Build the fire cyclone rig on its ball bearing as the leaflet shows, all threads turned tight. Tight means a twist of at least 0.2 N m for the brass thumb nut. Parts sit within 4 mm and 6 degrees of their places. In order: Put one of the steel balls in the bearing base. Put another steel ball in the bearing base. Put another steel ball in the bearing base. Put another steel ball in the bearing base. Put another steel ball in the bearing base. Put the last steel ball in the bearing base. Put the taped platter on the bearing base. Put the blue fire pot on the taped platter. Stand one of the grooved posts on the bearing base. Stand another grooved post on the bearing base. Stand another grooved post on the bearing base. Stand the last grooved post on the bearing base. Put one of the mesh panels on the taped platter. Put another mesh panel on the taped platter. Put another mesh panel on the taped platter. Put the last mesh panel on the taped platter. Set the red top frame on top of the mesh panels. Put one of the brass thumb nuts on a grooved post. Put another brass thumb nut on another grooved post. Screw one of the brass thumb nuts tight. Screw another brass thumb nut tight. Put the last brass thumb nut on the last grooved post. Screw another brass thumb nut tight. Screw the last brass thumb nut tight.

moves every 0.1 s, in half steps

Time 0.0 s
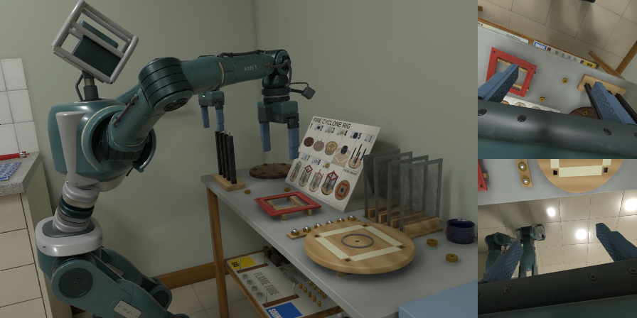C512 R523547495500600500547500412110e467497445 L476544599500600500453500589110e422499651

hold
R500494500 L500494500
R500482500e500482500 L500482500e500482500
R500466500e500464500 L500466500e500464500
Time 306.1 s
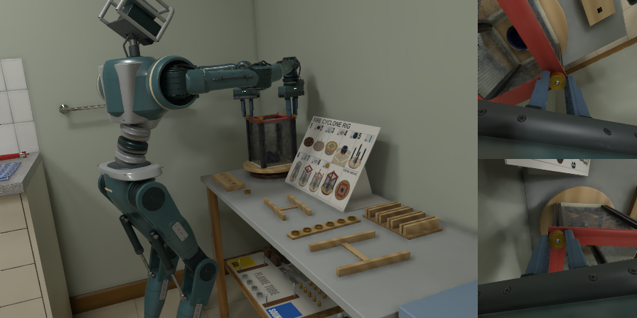C512 R556551690500600499418500442023e521503625 L509550711500600500408500538024e435498729

L501500502500512500500
hold
hold
R501500502500500500513 L500500500500502500513
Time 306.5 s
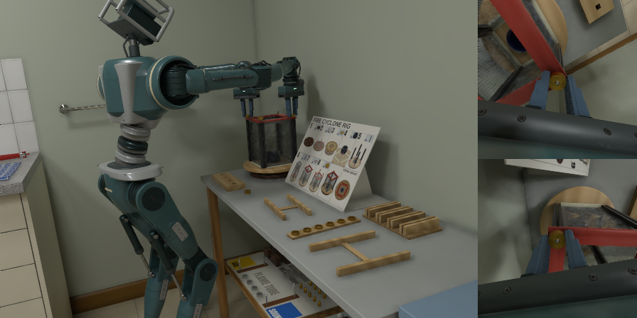C512 R556551690500600499418500443023e521503625 L509550712500600500409500542024e435498729

hold
hold
hold
R500496500 L500496500
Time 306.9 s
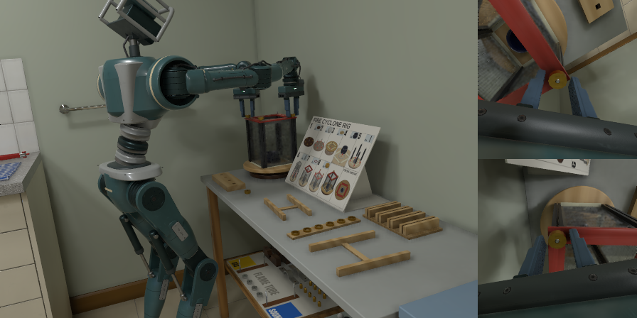C512 R556551691500600499418500442036e520503625 L509550712500600500410500543037e435498729

R500480500 L500480500
R500460500 L500460500
R499454498 L500454500
R499458498 L500458500
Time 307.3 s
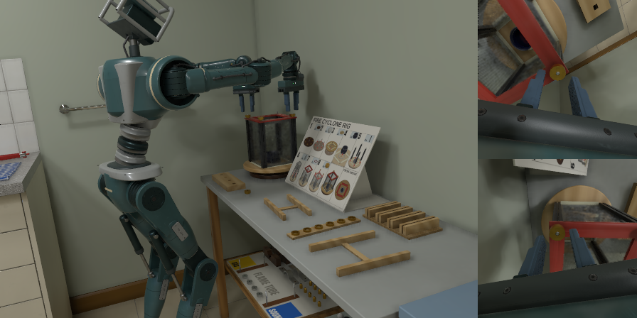C512 R556544691500600499418500443036e520499626 L509543712500600500410500543037e435495728

R500476500 L500476500
L500492500
hold
hold
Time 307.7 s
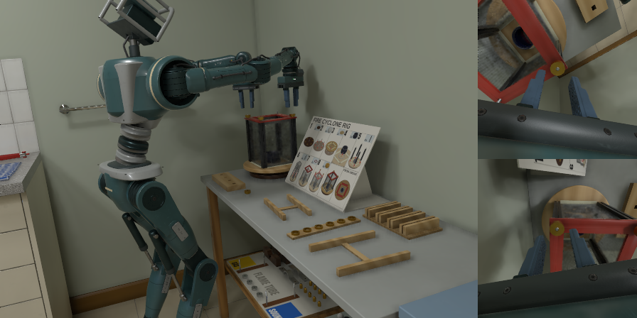C512 R556541691500600499418500443036e520498626 L509540712500600500410500543037e435493728

B500501497
B500502488
B500504476
B500506463
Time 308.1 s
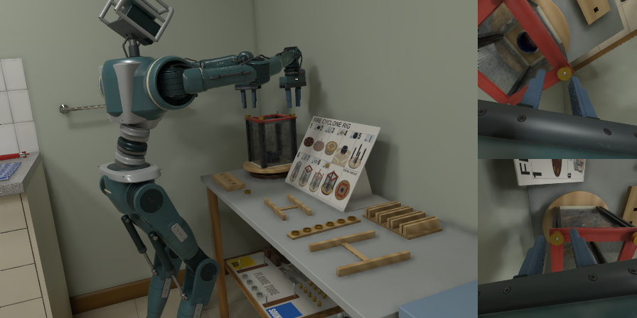C512 R558541684500600499415500447036e519498623 L512540707500600500412500547037e438493727

B500509451
B501511441
B501512434
B501513430
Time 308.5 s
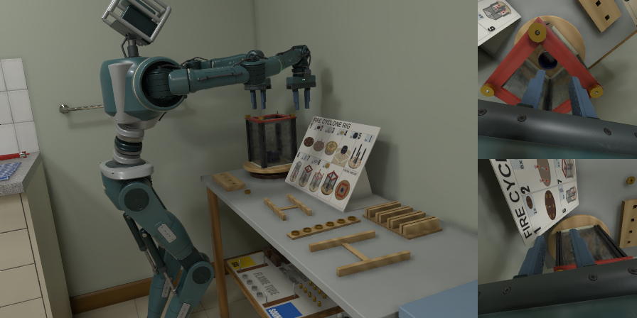C512 R563541658500600499407500463036e514498606 L522540690500600500422500563037e452493723

B501513426
B501513425
B501513426
B501512430
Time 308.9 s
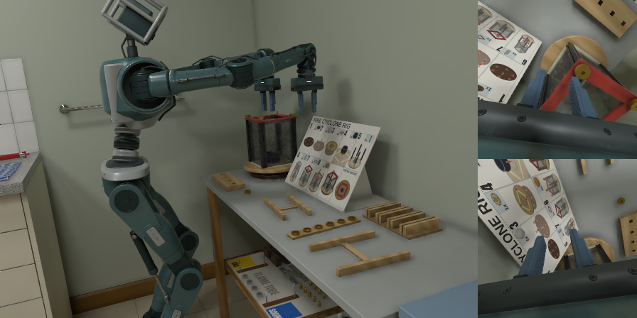C512 R563541626500600499401500485036e503498587 L530540666500600500438500579037e469493715

B501511436
B500510445
B500508454
B500506466
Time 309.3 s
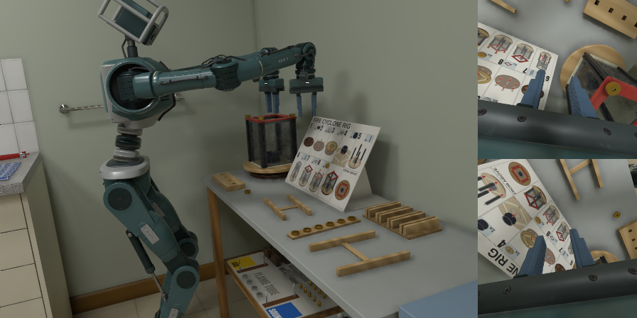C512 R558541604500600500400500501036e492498573 L532540649500600500452500588037e481493705

B500504478
B500502490
hold
hold
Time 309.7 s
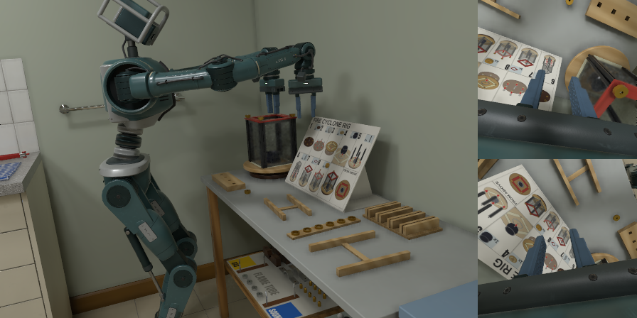C512 R557541600500600499400500504036e489498571 L532540646500600500454500589037e483493703

hold
hold
L488516495500484500500
L476536490500468500500
L467554484500452500500
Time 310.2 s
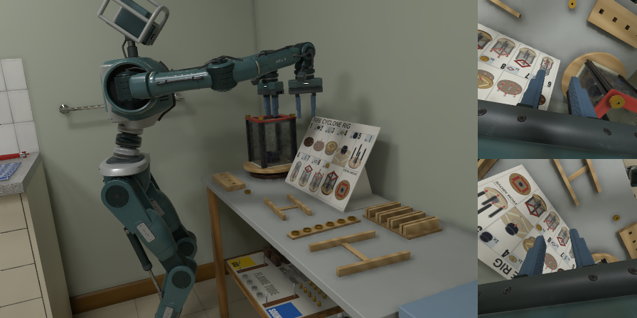C512 R557541600500600499400500504036e489498571 L530544645500600500444500583037e483495704

L460566482500440500500
L455572479500436500500
L455570479500436500500
L455570479498434501500
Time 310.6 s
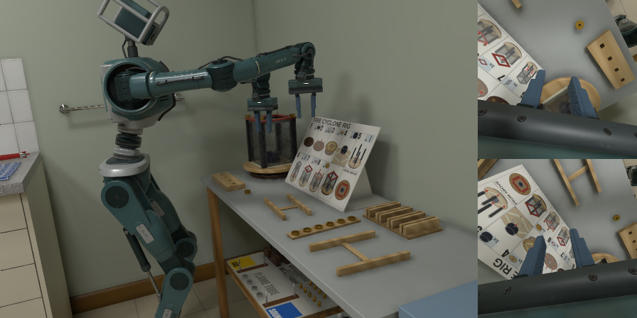C512 R557541600500600499400500504036e489498571 L520559640500600500413500549037e483502707

L453572480498434501503
L453572480500434500500
L455572479500434500500
L455572479500434500500
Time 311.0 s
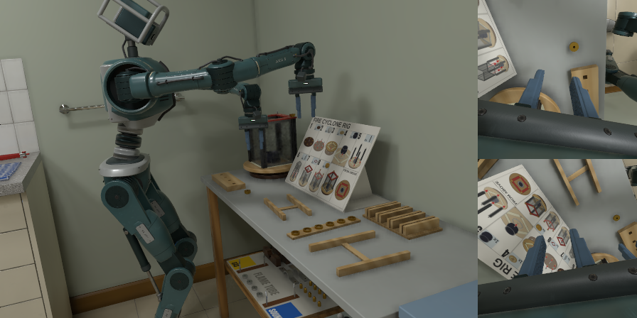C512 R557541600500600499400500504036e489498571 L510574636500600500400500502040e483511706

L455572479500436500500
L460574482500438500500
L467580484498446501500
L479588491500468500500
